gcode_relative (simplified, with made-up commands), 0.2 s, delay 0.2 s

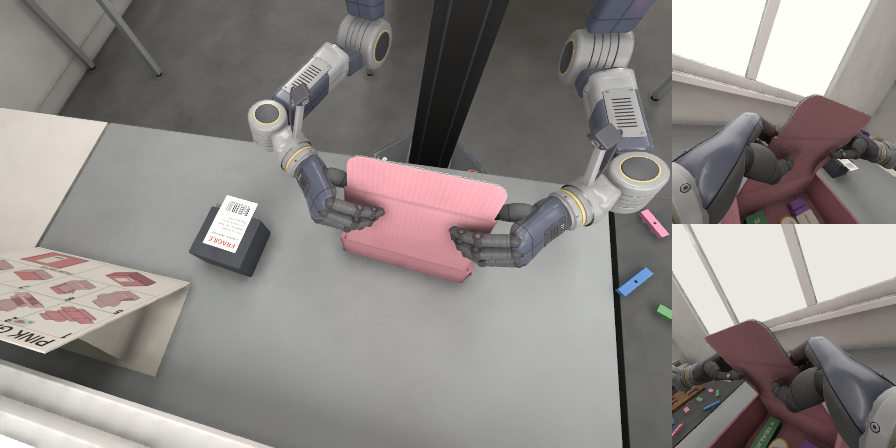R 497 -83 194, -1 92 -39, 94 14 31, 5, tips 18 33 123, 23 54 125, 7 52 124, -9 48 117, -27 55 112. L 497 51 193, 2 -92 -39, -95 11 -30, 3, tips 16 -38 123, 20 -57 124, 5 -55 125, -13 -55 121, -28 -54 109. Base. Camera 713 -28 682, -34 -21 -92, -28 95 -11

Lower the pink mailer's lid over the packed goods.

T1 G91 G1 X-11.9 Y-0.1 Z-7.6 A0.2 B-7.0 C0.2 S0.0
T2 G91 G1 X-12.4 Y0.2 Z-7.8 A0.3 B-7.3 C0.0 S0.0
